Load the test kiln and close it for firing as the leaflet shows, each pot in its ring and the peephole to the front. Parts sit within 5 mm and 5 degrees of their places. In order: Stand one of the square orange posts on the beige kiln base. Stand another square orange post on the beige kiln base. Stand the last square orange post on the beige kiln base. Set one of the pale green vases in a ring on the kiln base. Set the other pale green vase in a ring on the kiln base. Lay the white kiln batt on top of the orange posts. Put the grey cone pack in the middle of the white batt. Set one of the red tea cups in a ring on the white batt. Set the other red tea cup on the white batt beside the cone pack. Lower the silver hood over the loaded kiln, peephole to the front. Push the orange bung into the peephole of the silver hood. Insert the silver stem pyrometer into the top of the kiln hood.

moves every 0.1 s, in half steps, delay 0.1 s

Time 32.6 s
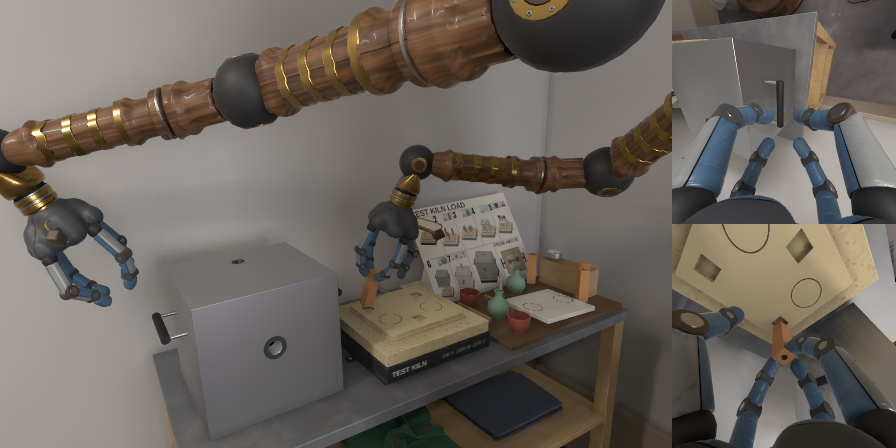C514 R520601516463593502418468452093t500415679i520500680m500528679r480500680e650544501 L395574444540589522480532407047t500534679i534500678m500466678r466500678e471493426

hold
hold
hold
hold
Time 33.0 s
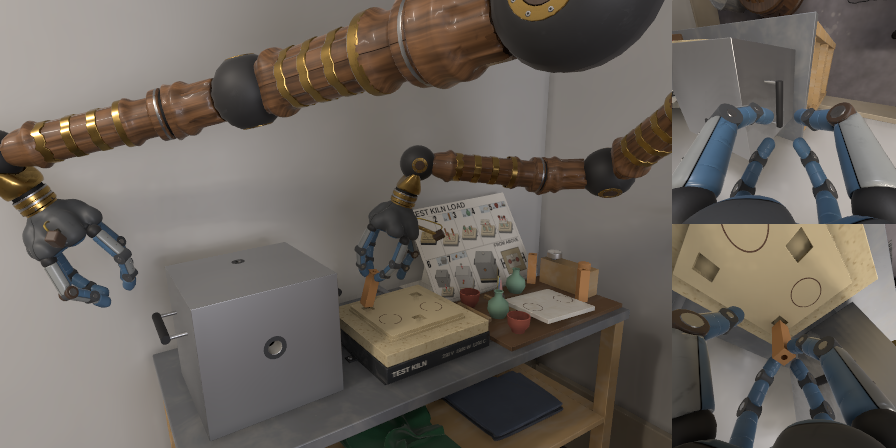C514 R520601516462593502418468452093t500415679i520500680m500528679r480500680e650544501 L395575444540589522481532407047t500534679i534500678m500466678r466500678e471493426

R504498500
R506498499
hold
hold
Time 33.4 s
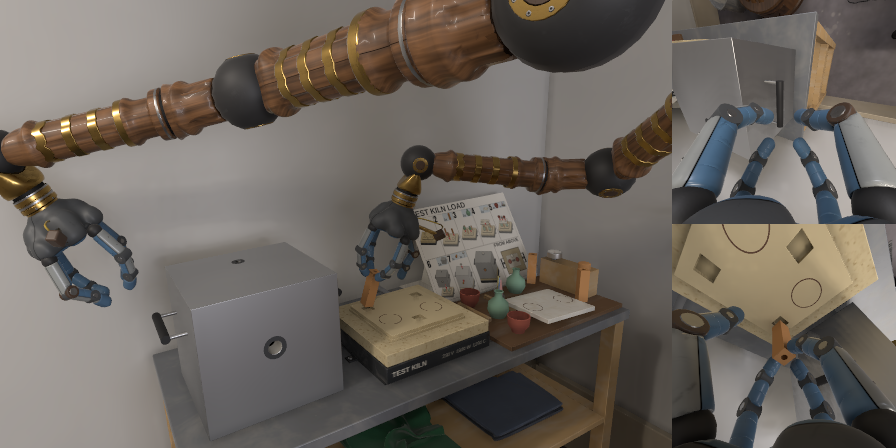C514 R520601516462593502418468452093t500415679i520500680m500528679r480500680e651544501 L395574444540589522480532407047t500534679i534500678m500466678r466500678e471493426

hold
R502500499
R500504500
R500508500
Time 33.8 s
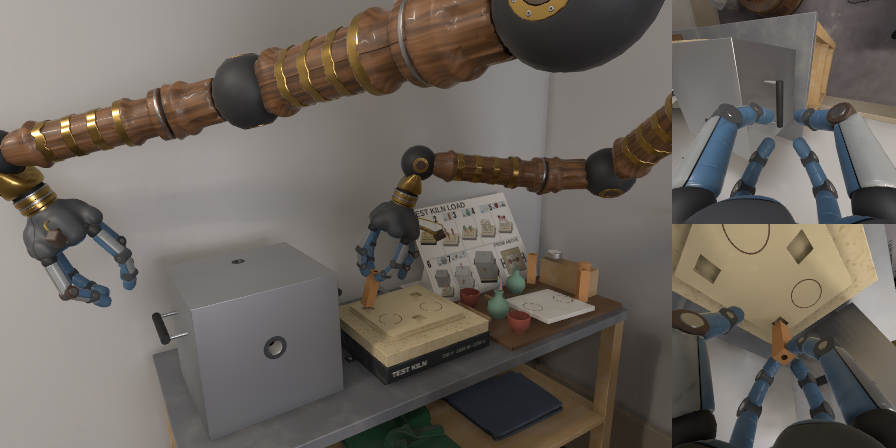C514 R520601516462593502418468452093t500415679i520500680m500528679r480500680e650544500 L395574444540589522480532407047t500534679i534500678m500466678r466500678e471493426

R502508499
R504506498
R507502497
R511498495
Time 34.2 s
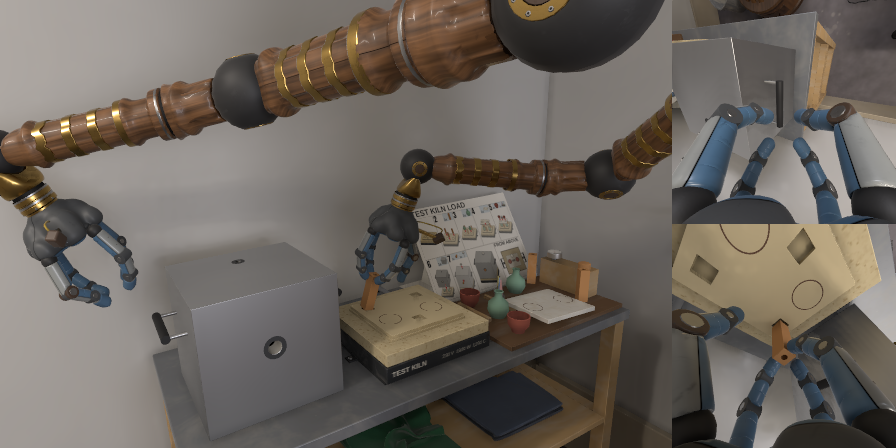C514 R520603516462593502418468452093t500415679i520500680m500528679r480500680e651545500 L395574444540589522480532407047t500534679i534500678m500466678r466500678e471493426

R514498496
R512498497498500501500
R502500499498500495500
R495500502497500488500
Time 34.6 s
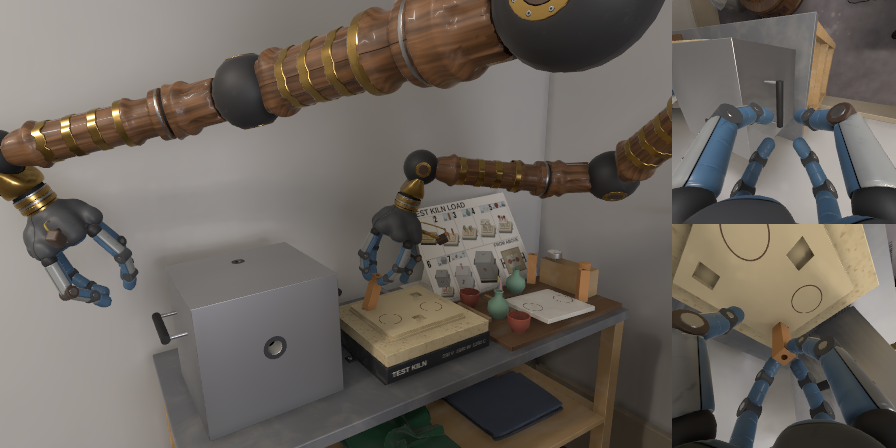C514 R522603515462593502419467452093t500415679i520500680m500528679r480500680e652546499 L395574444540589522480532407047t500534679i534500678m500466678r466500678e471493426

R490500502496500486500
R490498502495500489500
R490498502496500491500
R493498503498500490500
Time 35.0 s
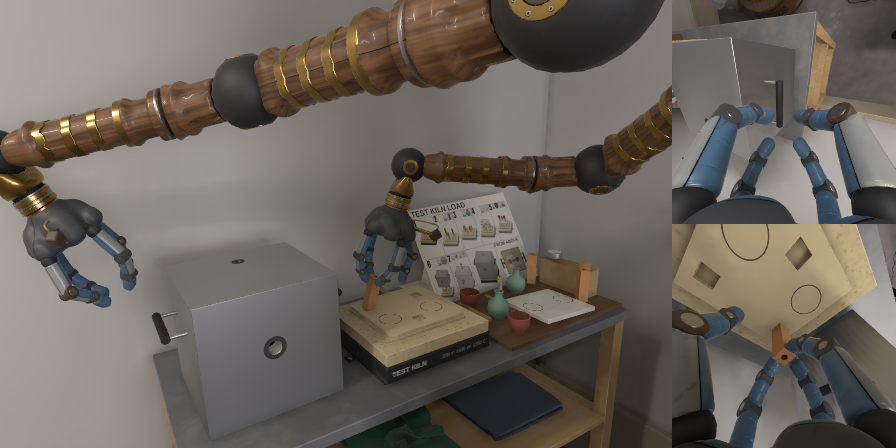C514 R519604516471596498416474453093t500415679i520500680m500528679r480500680e643541502 L395575444540589522481532407047t500534679i534500678m500466678r466500678e471493426

R492500501498498490500
R492498501498500490500
R490500502498500490500
R490500502498500490500
